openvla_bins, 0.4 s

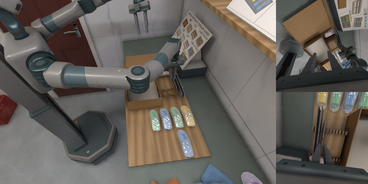R 245 -103 965, 17 63 76, -98 18 7, 12. L 33 -407 920, 18 88 45, 92 2 -39, 48. Base. Camera 1631, -8 -64 -76

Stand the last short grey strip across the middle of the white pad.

131 130 131 127 122 133 24 128 128 128 128 128 128 95 128 128 128
